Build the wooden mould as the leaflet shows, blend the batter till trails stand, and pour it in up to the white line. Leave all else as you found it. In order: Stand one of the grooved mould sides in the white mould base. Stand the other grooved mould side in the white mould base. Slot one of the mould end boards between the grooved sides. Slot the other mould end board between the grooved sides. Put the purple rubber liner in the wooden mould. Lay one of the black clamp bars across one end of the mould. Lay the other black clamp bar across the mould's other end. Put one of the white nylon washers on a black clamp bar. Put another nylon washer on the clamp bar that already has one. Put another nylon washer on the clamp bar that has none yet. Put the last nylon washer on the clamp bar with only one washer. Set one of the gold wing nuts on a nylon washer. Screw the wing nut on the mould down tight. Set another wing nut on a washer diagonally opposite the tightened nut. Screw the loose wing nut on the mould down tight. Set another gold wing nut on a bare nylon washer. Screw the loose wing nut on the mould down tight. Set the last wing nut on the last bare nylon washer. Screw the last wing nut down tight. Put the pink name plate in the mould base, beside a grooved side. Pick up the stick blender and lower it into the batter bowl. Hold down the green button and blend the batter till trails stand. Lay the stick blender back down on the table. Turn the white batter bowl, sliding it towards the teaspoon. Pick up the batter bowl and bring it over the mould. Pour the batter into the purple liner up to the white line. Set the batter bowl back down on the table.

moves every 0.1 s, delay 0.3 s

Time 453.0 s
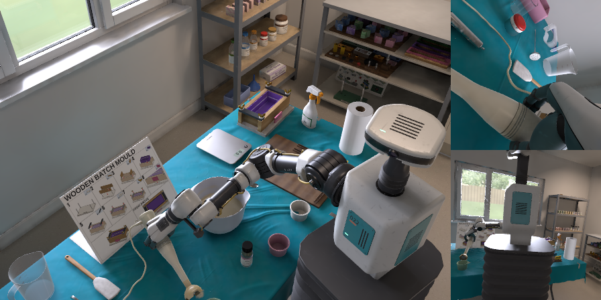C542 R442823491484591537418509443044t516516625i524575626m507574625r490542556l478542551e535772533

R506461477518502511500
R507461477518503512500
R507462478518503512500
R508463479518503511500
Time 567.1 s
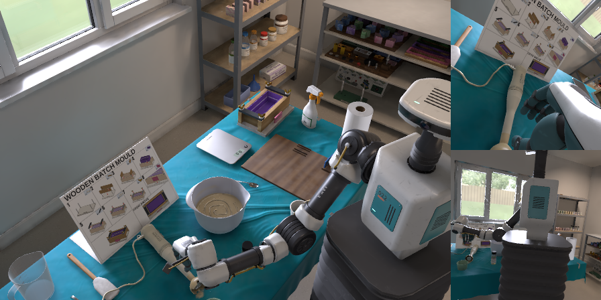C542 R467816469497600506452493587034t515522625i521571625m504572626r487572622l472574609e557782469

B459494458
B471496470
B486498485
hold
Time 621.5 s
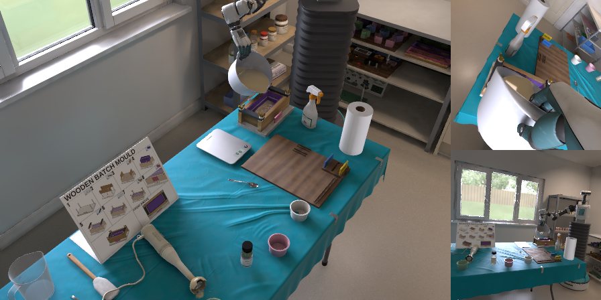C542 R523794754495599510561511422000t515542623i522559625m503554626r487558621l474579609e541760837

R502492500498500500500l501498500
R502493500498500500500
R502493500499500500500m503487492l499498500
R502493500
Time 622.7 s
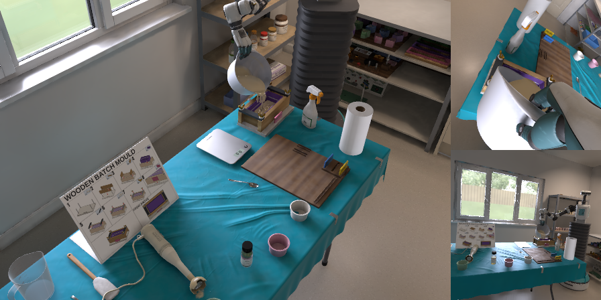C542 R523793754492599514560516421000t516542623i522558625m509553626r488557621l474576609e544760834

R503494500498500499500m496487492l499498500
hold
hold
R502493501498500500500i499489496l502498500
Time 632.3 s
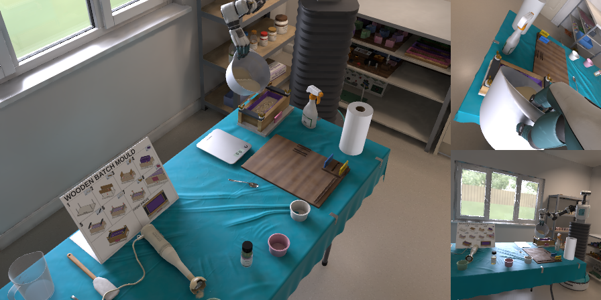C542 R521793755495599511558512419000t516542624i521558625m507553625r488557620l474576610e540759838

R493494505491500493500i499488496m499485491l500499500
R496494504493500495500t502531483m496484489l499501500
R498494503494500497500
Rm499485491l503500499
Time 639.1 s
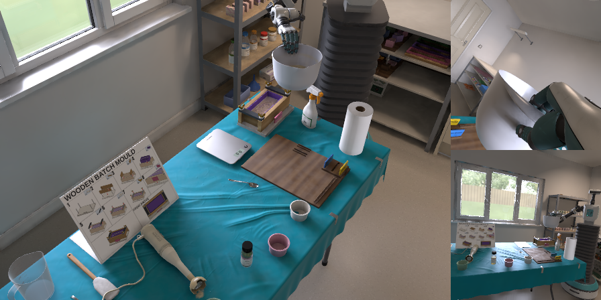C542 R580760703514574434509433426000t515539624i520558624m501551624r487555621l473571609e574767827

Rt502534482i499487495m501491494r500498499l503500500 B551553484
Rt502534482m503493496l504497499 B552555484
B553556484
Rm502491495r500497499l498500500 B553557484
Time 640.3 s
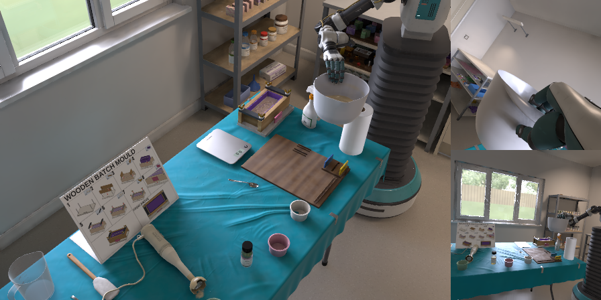C542 R619760643505574433499433426000t516539624i521558625m504551625r487555621l474570609e630767767

B546549486
B545547486
Rt501534482m501492495l503500499 B543545487
B540543487
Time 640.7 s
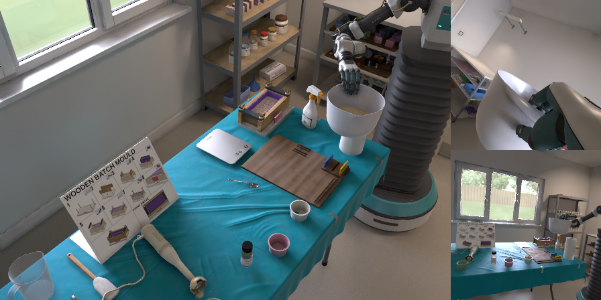C542 R629761622502574433496433426000t516539624i521558625m504551625r487555621l474570609e647767746

B537540488
Rt502535482i499487495m501490494r501496498l498500501 B535537489
B532534490
Rt501534482m501492495r500497499l503499500 B529532491
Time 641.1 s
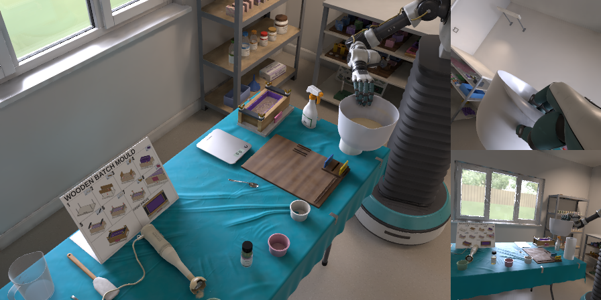C542 R638761604499574433493433426000t516539624i521558625m504551625r487555621l474571608e660767728

B526529492
B523524493
Rt502535482m502491495r500496498l498500500 B520520494
B516517495
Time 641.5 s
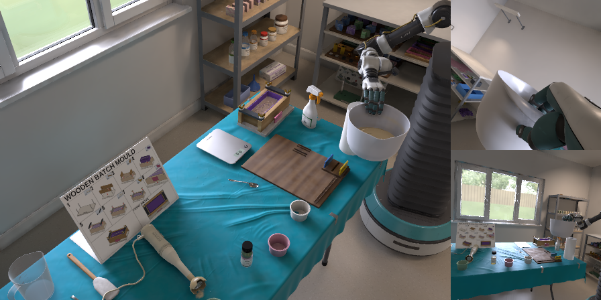C542 R644761590497574433490433426000t515539624i521557624m502551625r488555621l473571609e670766713

Ri499489496m502492496r500497499l503499500 B512514496
Rl505497499 B509510497
B505506498
Rt502535481i500486495m501490494r501496498l499500500
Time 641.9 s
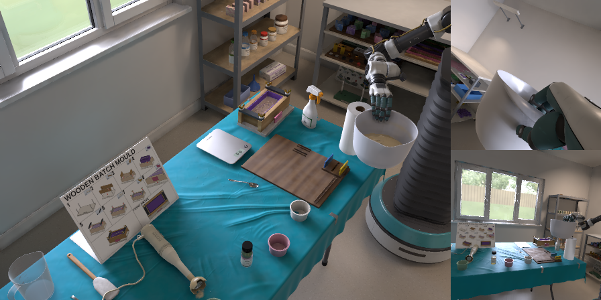C542 R647761581496574433489433427000t515539624i521557624m503551625r487555621l472571609e675766704

B502501499
Rt501534482i500487496m500491495r501497499l503500500 B505501497
R502495499497500502500i499488496m500492495r500497499l504498499 B508502495
R503496497 B511503493
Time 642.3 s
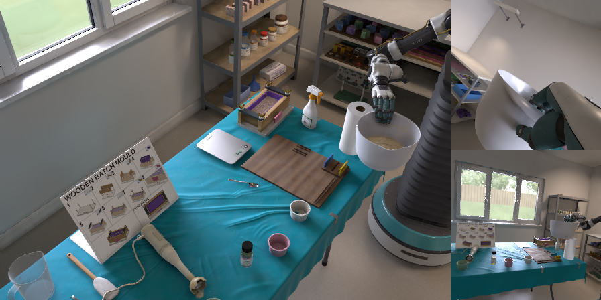C542 R649761578495574433489433427000t516539624i521558624m504551625r487555621l474570609e677766701

B514505491
Rt502535481i499487495m501491494r500495498l498500501 B517506488
Rt501534482m501492496r500496498l502500500 B520507486
B523508485
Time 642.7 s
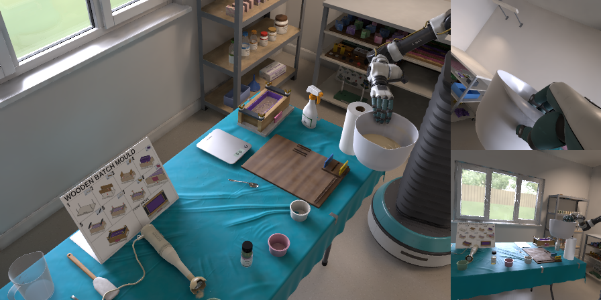C542 R647760578494574433488433427000t516539624i522558625m503551625r488555621l475570608e678767699

Ri499488496m502493496l504498499 B526509483
Rt502535481m502491494r501495498l499500500 B529509481
B532510479
Rt501534482m500492496r501497499l504500500 B534511478
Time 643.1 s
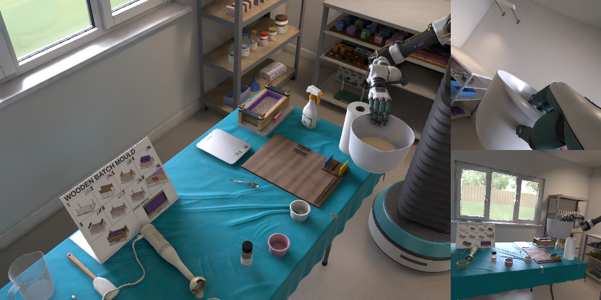C542 R643760574491574433486433427000t516539624i522557624m503551625r487555621l474571609e678767694

Rm499492496l505498500 B536512476
B538512474
Rr500496498l502500500 B541513473
B543514472
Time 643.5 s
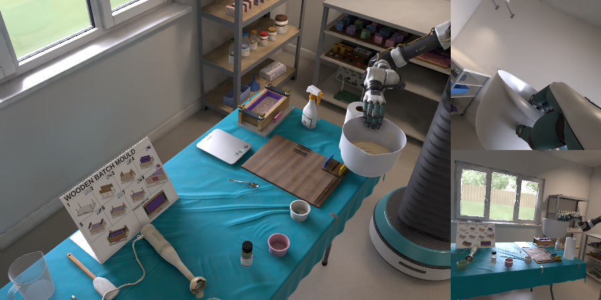C542 R636760570487574434481433428000t516539624i521558625m505551625r487555621l473571609e678767687

B545514471
Rt502535481i499486495m501491495r500495497l498501500 B547514469
R501496499497500501500 B548515468
Rt501534482i499487496m501493496r500496498l503500500 B550516467
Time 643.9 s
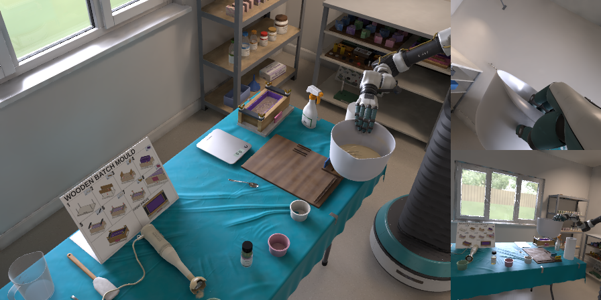C542 R626760564482574435476433430000t516539624i521558625m504551625r488555621l475571609e677767678

Rr501497499l505498499 B552516466
Rt502535481i499486495m501492495r501496498l500499500 B553516465
B554517464
B554517464
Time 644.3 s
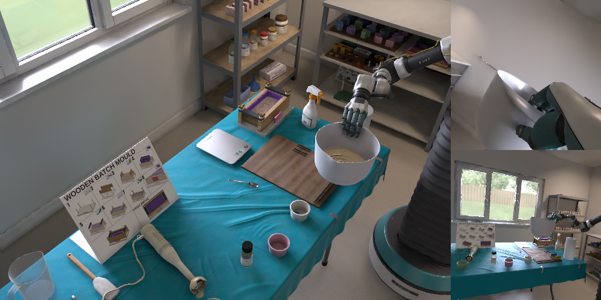C542 R614760558477574437469433432000t515539624i521558625m503551625r487555621l473572609e676767667

Rt501534482i499487495m501493496r500497499l505498499 B556517463
B556517463
Rt502535481i500486495m502492495r501496498l499499500 B556518463
R502496499 B556518463
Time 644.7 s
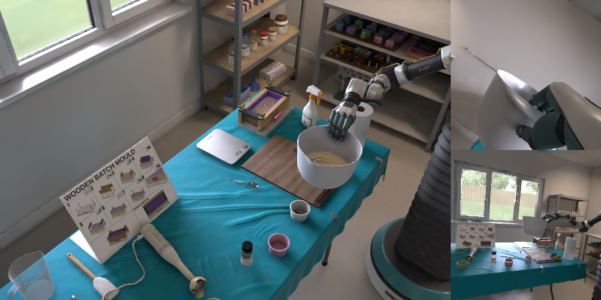C542 R600760553470574440462433436000t515539624i521558625m503551625r488555621l473572609e673767655

B556517463
Rt501534482i499488496m500493496r500497498l505498499 B556517463
B556517463
B555517464
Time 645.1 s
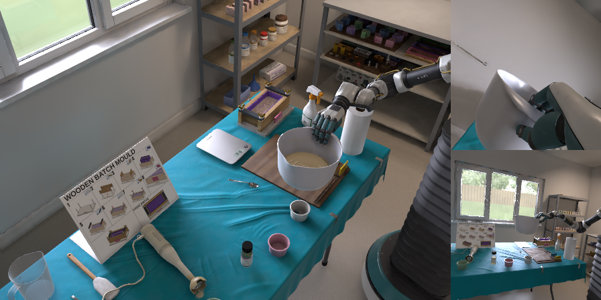C542 R585760549464574443455433441000t516539624i521557624m504551625r488555621l473571609e668767642

Rt502535481i499486495m501491495r500496498l498500501 B555517464
B554517464
Rt501534481i499487495m500493496r500497499l503500500 B553516465
Rt501534482l505498499 B552516466
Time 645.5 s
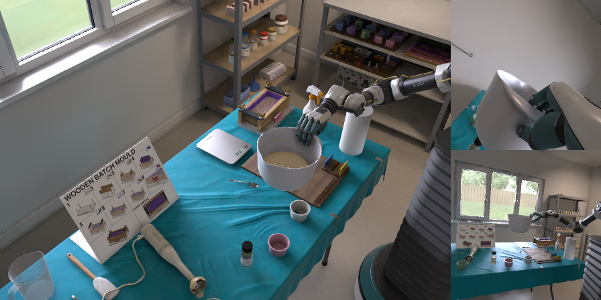C542 R570761547458574448449433446000t515539624i521558625m504551625r488555621l475571608e663767631

B550516467
Rt502535481m501492495r501495498l498501500 B548515468
B547515469
Rm502493497r500497499l503500500 B545514470
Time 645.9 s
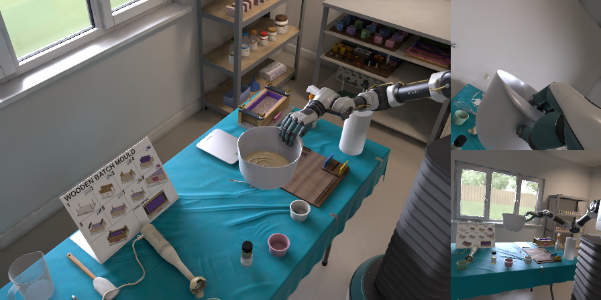C542 R555760546453574452444433451000t515539624i521557624m503551625r487555621l474571609e656767621

Rt501534482m501494497l505498499 B543514472
B541513473
Rt502535481m501492495r501495497l498500500 B539512474
B537511475
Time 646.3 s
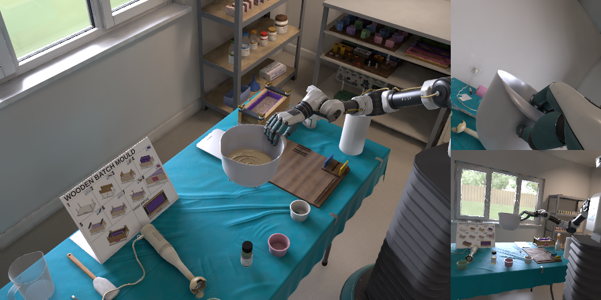C542 R542760547449574457440433457000t515540624i521557624m503551625r488555621l473572609e650767612

Rt501534482m501493497r500496498l504499500 B534511477
B531511480
Rt502535481i499487495m500492495r500496498l499499500 B529510481
Rl498501500 B526508483
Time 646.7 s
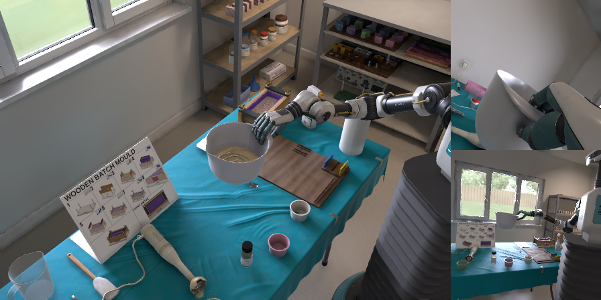C542 R533760549446574460437433461000t515539624i521557624m504551625r488555621l473572609e643767606

B523507484
Rt501534482i500487496m501494497r500497499l506498500 B521507486
Rt502535481i500486495m501492496r501496498l500498500 B518506488
B514505491
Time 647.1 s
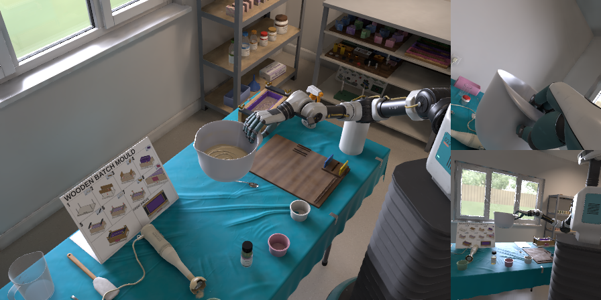C542 R523760550444574464434433465000t515540624i520557624m504551625r487555621l472572609e639767601

Rl499500500 B511504493
Rt501534482i500487496m500493497r500497499l506498499 B508503495
B505502496
hold
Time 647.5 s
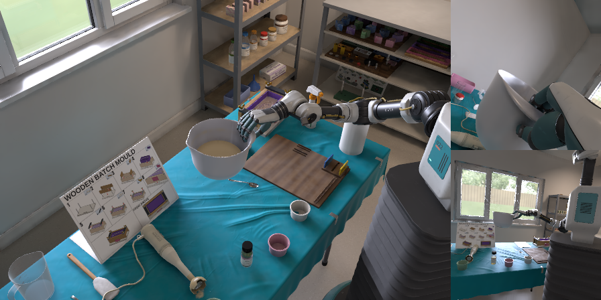C542 R518761552442574466433433467000t516540624i520558624m505551625r488555621l472571609e635767598

Rt502535481i499485494m500492495r500495498l498501501
hold
hold
Rt501535482i500488496m501494497r501496498l506498499
